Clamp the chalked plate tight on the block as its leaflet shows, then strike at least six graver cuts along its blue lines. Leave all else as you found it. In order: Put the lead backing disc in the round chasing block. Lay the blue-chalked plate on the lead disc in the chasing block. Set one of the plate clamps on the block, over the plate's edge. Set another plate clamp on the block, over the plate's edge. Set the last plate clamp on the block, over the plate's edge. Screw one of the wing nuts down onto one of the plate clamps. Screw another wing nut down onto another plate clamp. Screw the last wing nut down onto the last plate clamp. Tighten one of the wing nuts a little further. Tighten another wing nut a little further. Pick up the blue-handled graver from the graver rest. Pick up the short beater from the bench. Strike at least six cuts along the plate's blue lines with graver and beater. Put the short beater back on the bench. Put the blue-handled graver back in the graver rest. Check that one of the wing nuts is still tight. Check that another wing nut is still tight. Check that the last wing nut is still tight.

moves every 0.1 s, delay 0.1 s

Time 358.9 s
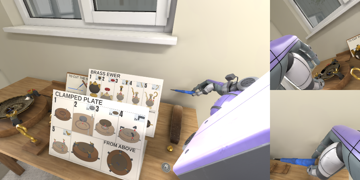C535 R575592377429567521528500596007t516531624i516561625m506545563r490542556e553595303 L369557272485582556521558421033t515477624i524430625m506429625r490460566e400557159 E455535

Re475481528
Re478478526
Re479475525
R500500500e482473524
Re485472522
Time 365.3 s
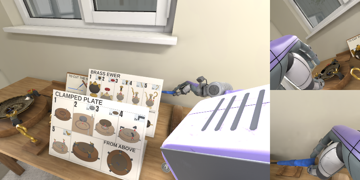C535 R555600387429567522529500596006t515532624i520561626m507545563r490543556e601570280 L369557272485582556521558421033t515477624i524430625m506429625r490460566e400557159 E455535

R496505505499500500500t505521492i499478491
R492512510498501500500
R490517514496502501500t507522492
R489520515495502501500
R488521516495502500500t503522492i504479492
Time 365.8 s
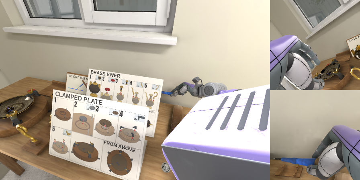C535 R552604391428567520530504595007t517531624i515562625m507545562r490543556e599571285 L369557272485582556521558421033t515477624i524430625m506429625r490460566e400557159 E455535

R487521516496502500500
R485520516496502500500t499522492
R483520515496503500500
R482518513496503500500
R480517512495502500500
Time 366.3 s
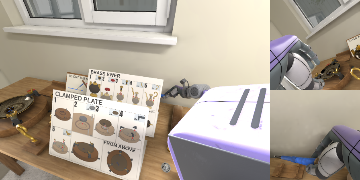C535 R544616399429568517534512593007t518531624i516562626m507545562r490543556e592571296 L369557272485582556521558421033t515477624i524430625m506429625r490460566e400557159 E455535

R479516512496502500500
R479515511
R482512509i503478491
R486509506
R492505503
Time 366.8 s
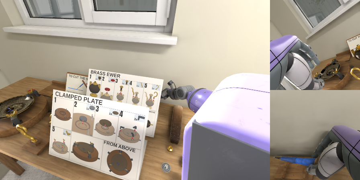C535 R533624405429569516536517592007t517531624i516562625m507545562r490543556e583575305 L369557272485582556521558421033t515477624i524430625m506429625r490460566e400557159 E455535

hold
hold
hold
hold
R499505501500497501500
R498508501500494501500t500521492
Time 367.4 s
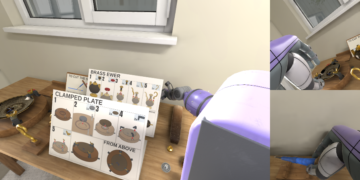C535 R531625406429569516536517592007t517531624i515562625m507545562r490543556e581576306 L369557272485582556521558421033t515477624i524430625m506429625r490460566e400557159 E455535

R498509502500493501500
R498509502500492501500e490502507
R497510502500492501500e488503508
R497508502501493501500
R498505501501496501500
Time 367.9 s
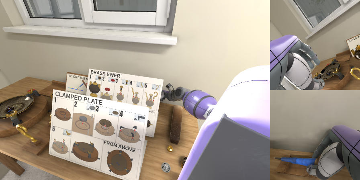C535 R530630407426567506524517596007t516531624i515562625m507545562r490543556e576577309 L369557272485582556521558421033t515477624i524430625m506429625r490460566e400557159 E455535

hold
hold
hold
R500501500
R500503500
R500504500
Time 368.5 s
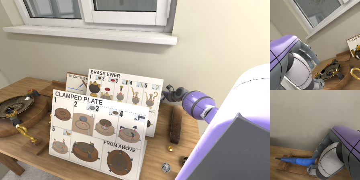C535 R529631407425566504520517597007t516531624i515562625m507545562r490543556e573578310 L369557272485582556521558421033t515477624i524430625m506429625r490460566e400557159 E455535

R500504501
R500503501
R500503500
R500503500t500521493i504477491
R500500500
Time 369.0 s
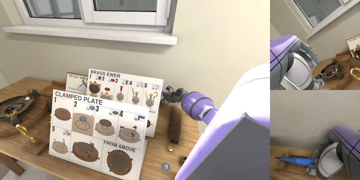C535 R529633407425566504520517597007t516531624i515562625m507545562r490543556e572579310 L369557272485582556521558421033t515477624i524430625m506429625r490460566e400557159 E455535

hold
hold
hold
hold
hold
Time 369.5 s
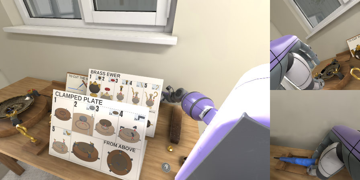C535 R529633407425566504520517597007t516531624i515561625m507545562r490543556e572579310 L369557272485582556521558421033t515477624i524430625m506429625r490460566e400557159 E455535

Rt500517495i503483494
Rt500506499i501494499
Rt500499500i500501500
Ri500501500
Rt500498500i499501500
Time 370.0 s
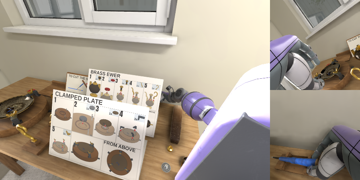C535 R529633407425566504520517597010t515529624i515563626m507545562r490543556e572579310 L369557272485582556521558421033t515477624i524430625m506429625r490460566e400557159 E455535

Rt500498500i499502500
Rt500495500i500506500m500500502r500499502
Rt500492500i500509500r500499505
Rt500494500m500500505r500497506
Rm500500506r500498506
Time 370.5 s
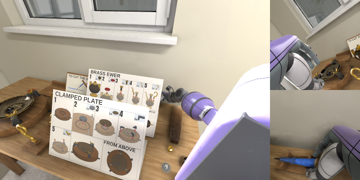C535 R529633407425566504520517597020t515522624i515571626m507545564r490542559e572579310 L369557272485582556521558421033t515477624i524430625m506429625r490460566e400557159 E455535

Rm500500506r500499505
Rm500500506
Rm500499504
Rm500499503r500500501
R500499500
R502493499
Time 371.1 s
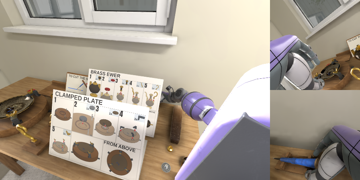C535 R529633407425566504520517597023t515520624i515573626m507543574r490540566e572579310 L369557272485582556521558421033t515477624i524430625m506429625r490460566e400557159 E455535

R506486498
R512479496
R516475493
R524472489
R532472485
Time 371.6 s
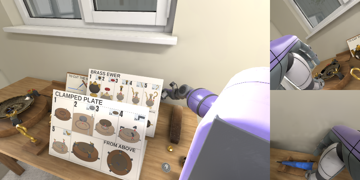C535 R534625405425566504520517596023t515520624i515573626m507543574r490540566e580575308 L369557272485582556521558421033t515477624i524430625m506429625r490460566e400557159 E455535

R536472481
R535472480
R534470478
R532471477
R532471475
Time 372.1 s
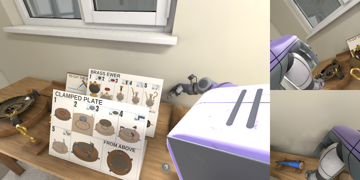C535 R552609395425566504520516597023t515520624i515573626m507543574r490540566e595567296 L369557272485582556521558421033t515477624i524430625m506429625r490460566e400557159 E455535

R532471475
R532471475
R531473475
R530475475
R526479478
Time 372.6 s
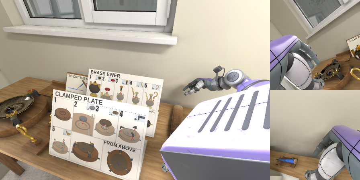C535 R569593382426567504520516596023t515520624i515573626m507543574r490540566e603565281 L369557272485582556521558421033t515477624i524430625m506429625r490460566e400557159 E455535

R521483482
R516487486
R509493492
hold
hold
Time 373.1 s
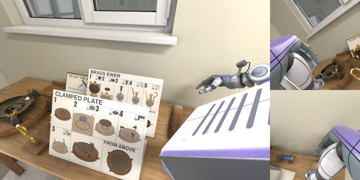C535 R579585373425566504520517597023t515520624i515573626m507543574r490540566e606564274 L369557272485582556521558421033t515477624i524430625m506429625r490460566e400557159 E455535

hold
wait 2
B502502498
B504505495
B505509492
B507511489
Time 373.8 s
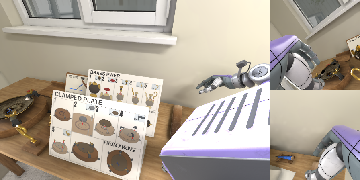C535 R579585373425566504520517597023t515520624i515573626m507543574r490540566e605564274 L369557272485582556521558421033t515477624i524430625m506429625r490460566e399557159 E455535

B509514486
B511516484
B513519482
B515521480
B516523477
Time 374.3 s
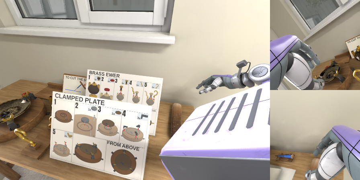C535 R579585373425566504520517597023t515520624i515573626m507543574r490540566e605564274 L369557272485582556521558421033t515477624i524430625m506429625r490460566e399557159 E455535

B517525475
B519528473
B520529472
B522531469
B522532468
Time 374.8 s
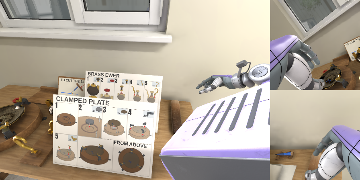C535 R579585373425566504520517597023t515520624i515573626m507543574r490540566e605564274 L369557272485582556521558421033t515477624i524430625m506429625r490460566e399557159 E455535

B523534466
B524535465
B526536464
B527538463
B527538462
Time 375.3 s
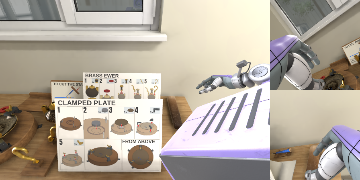C535 R579585373425566504520517597023t515520624i515573626m507543574r490540566e605564275 L369557272485582556521558421033t515477624i524430625m506429625r490460566e399557159 E455535

B528539461
B528539461
R500500501 B528539461
B527539461
B527539462
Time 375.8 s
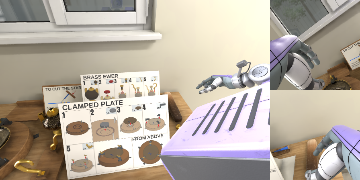C535 R579585373425566504520517597023t515520624i515573626m507543574r490540566e606564274 L369557272485582556521558421033t515477624i524430625m506429625r490460566e400557159 E455535

B527538463
B527538463
B526537463
B525536464
B525535465
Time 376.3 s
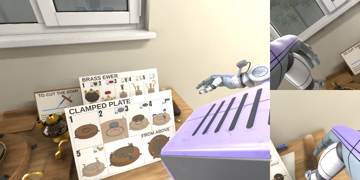C535 R579584373425566504520517597023t515520624i515573626m507543574r490540566e606564274 L369557272485582556521558421033t515477624i524430625m506429625r490460566e400557159 E455535

B524534466
B522532468
B521531469
B520528472
B519527474
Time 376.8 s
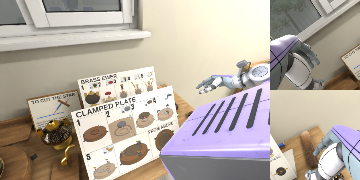C535 R579585373425566504520517597023t515520624i515573626m507543574r490540566e606564275 L369557272485582556521558421033t515477624i524430625m506429625r490460566e400557159 E455535

B517525476
B515523477
B513520480
B512518482
B511515485
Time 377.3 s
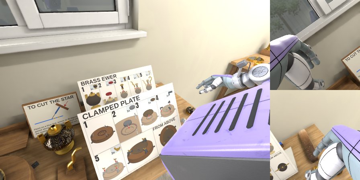C535 R579584373425566504520517597023t515520624i515573626m507543574r490540566e606564275 L369557272486582556521558421033t515477624i524430625m506429625r490460566e400557159 E455535

B509513488
B507510490
B505508493
B503505495
hold
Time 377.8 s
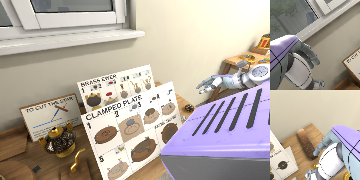C535 R579585373425566504520517597023t515520624i515573626m507543574r490540566e606564275 L369557272485582556521558421033t515477624i524430625m506429625r490460566e400557159 E455535

hold
hold
E506500
E525502
E555504
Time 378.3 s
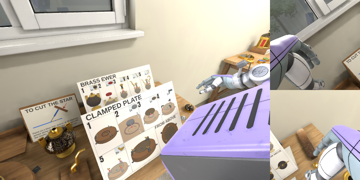C535 R580585373425566504521517596023t515520624i515573626m507543574r490540566e606564274 L369557273486582556520558421033t515477624i524430625m506429625r490460566e399557160 E455535

E589507
E618509
E637510
E646511
E643510
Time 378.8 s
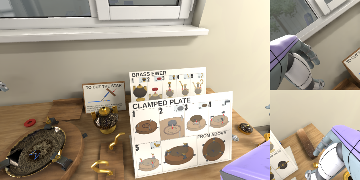C537 R637584321435566538562517577023t515520624i515573626m507543574r490540566e615563221 L403556327513582556482558420033t515477624i524430625m506429625r490460566e379557212 E482537

E628509
E603507
E568505
hold
hold
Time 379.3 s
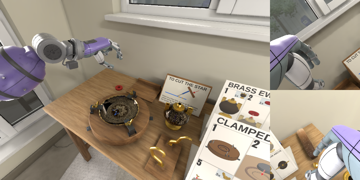C540 R665583219471566569596517524023t515520624i515573626m507543574r490540566e588562152 L482555364544582537438558447033t515477624i524430625m506429625r490460566e394556287 E519540

hold
hold
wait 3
Lt500501501i500498501m500501500
Lt500509502i498488502m500510494
Lt499521501i496476501m499521477
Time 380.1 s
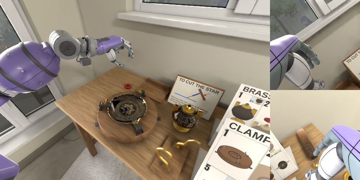C540 R664583211475566570597517519023t515520624i515573626m507543574r490540566e584562148 L489555365546582535435558450034t515478625i524428626m506430625r490460566e397555293 E522540

Lt500529499i493472498m500524460
Lt500525497i494478496m501514461
Li495489497m501505476
hold
Lm500500496
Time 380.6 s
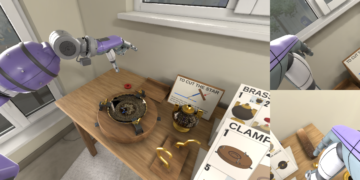C540 R664583211475566570597517519023t515520624i515573626m507543574r490540566e584562148 L489555365546582535435558450070t515511623i516395624m506456577r490460566e397555293 E522540

Lm500500498
L499501500t500494501i500507501
L495508499498501503500t500488502i500513502
L489517499496501506500t500485501i500516501
L482526498494502509500t500488500i500513500
L476533497492503512500t500491500i500511500
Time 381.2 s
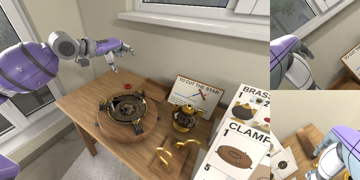C540 R664583211475566570597517519023t515520624i515573626m507543574r490540566e584562148 L487558365543584533433554449053t515500625i515408626m506456574r490460566e396555292 E522540

L471536497490503514500t500489500i500512500
L468537497490503515500t500488500i500505500
L468538496490503515500i500505500
L468539496490504515500i501509499m500500499r500500499
L471536497491503514500t500502500i500501500m501500500r499500500
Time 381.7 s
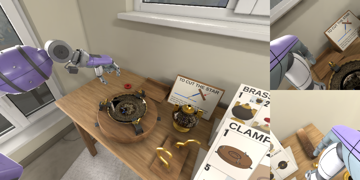C540 R664583211475566570597517519023t515520624i515573626m507543574r490540566e584562148 L471578362521597515420526446029t515483625i515422625m506456574r490460566e392551289 E522540

L475533497491503512500t500499500i500502500m501500500r499500500
L481527498493502510500t500499500i499498501m500500501r500500501
L487521498495502508500i500499500m499500500
L494511499i500499500
L498504500499500502500
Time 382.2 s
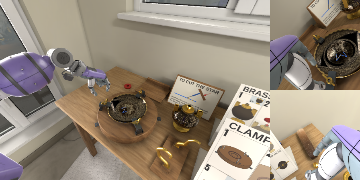C540 R664583211475566570597517519023t515520624i515573626m507543574r490540566e584562148 L458595360501600501414502449026t515482625i515425626m506457574r490460566e393553289 E522540

hold
hold
hold
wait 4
L496507502500496500500
L491514503500492500500
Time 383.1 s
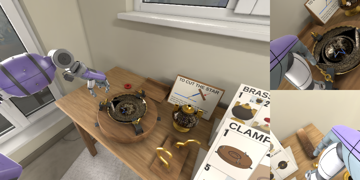C540 R664583211475566570597517519023t515520624i515573626m507543574r490540566e584562148 L457596360500600500414500449026t515482625i515425625m506457574r490460566e394553290 E522540

L488521502501489500500
L489523502501488499500
L493523501
L498521501500498500500
L500514500
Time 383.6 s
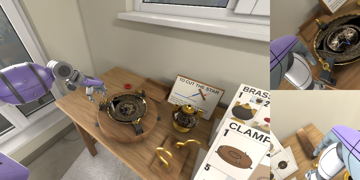C540 R664583211475566570597517519023t515520624i515573626m507543574r490540566e584562148 L452606361501600500424501436026t515482625i515425625m506457574r490460566e391553286 E522540

hold
hold
hold
L501500501
L502500501
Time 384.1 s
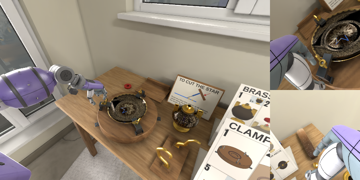C540 R664583211475566570597517519023t515520624i515573626m507543574r490540566e584562148 L452610361500600500424500435026t515482625i515425625m506457574r490460566e391555286 E522540

L504500501
L504500500
L504500500
L504500501500504500500
L504500501500508500500
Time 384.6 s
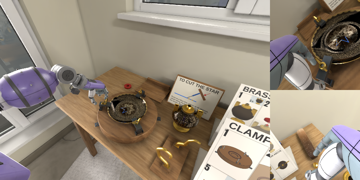C540 R664583211475566570597517519023t515520624i515573626m507543574r490540566e584562148 L454609362500600500423500436026t515482625i515425625m506457574r490460566e392556287 E522540

L503500501500510500500
L503500500500510500500
L504500499500511500500
L505500499500511500500
L505500498499511500500i501497500
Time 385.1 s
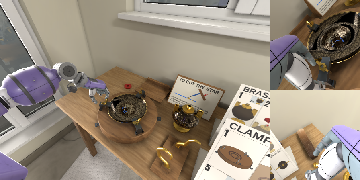C540 R664583211475566570597517519023t515520624i515573626m507543574r490540566e584562148 L455609362500600501413500450025t515482625i514427625m506457574r490460566e395558289 E522540

L506500497499510499500
L508500495499507499500
L510500493i502495501
L511500492i502494501
L512500492i502493501
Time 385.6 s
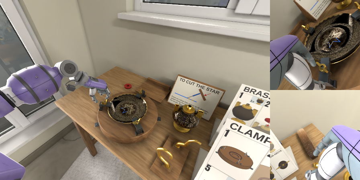C540 R664582210475566570597517519023t515520624i515573626m507543574r490540566e584562147 L456609363500600501409500459024t515482625i514428625m506457574r490460566e398559290 E522540

Li502492501
L501499499500500500500i503491501
L500500498500501500500i503490501
Li502490501
hold
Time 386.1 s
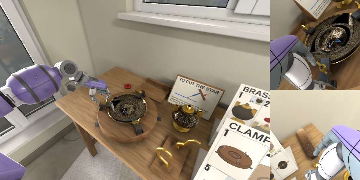C540 R664583211475566570597517519023t515520624i515573626m507543574r490540566e584562148 L455609363499600501409500458026t515482625i515426625m506457574r490460566e397559291 E522540

hold
hold
L502491498499503499500
L501481500499502499500
L512475504499497499500
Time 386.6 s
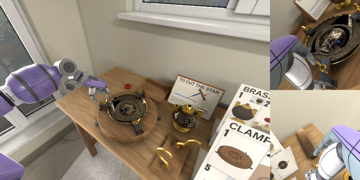C540 R664583211475566570597517519023t515520624i515573626m507543574r490540566e584562147 L456607363500600500408501460028t515482625i516421626m506457574r490460566e397559290 E522540

L524478509500491500500i499503500
L538489514500487500500i498506500
L546499518500486500500i499506499
L551502519500486500500
L551501519500485500500
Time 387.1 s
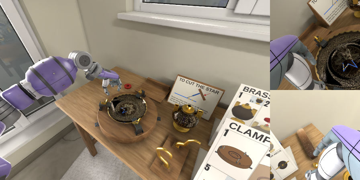C540 R664583211475566570597517519023t515520624i515573626m507543574r490540566e584562148 L473600369500600500418500443026t515482625i515424625m506457574r490460566e406561298 E522540

L552500520500485499500
L550500519500486500500
L541508515500487500500
L528518511501489500500
L514524505501494500500
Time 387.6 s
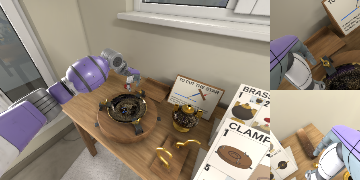C540 R664583211475566570597517519023t515520624i515573626m507543574r490540566e583562148 L498602379501600499435500424026t515482625i515425625m506457574r490460566e428566308 E522540

L504522501
L499513500
L499505500
hold
hold
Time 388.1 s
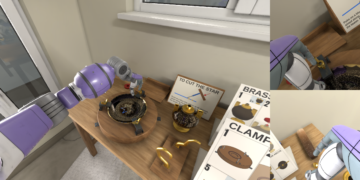C540 R664583211475566570597517519023t515520624i515573626m507543574r490540566e584562148 L500610380501600500437500422026t515482625i515425625m506457574r490460566e433569308 E522540

L500500500
hold
L501500500
L503500501
L504500502
L505500502
L505500501500502500500i499497501
L505500501500507499500
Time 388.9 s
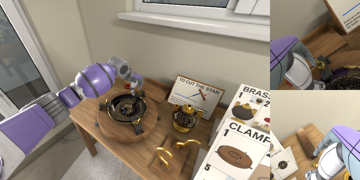C540 R664583211475566570597517519023t515520624i515573626m507543574r490540566e584562148 L501610380501600500438500422024t515482625i515428625m506457574r490460566e434569308 E522540

L506500502500511499500i499494501
L506500502500513500500i500493501
L507500501500513500500i500491501
L508500500500513500500i500489501
L509500499500513499500i501488501
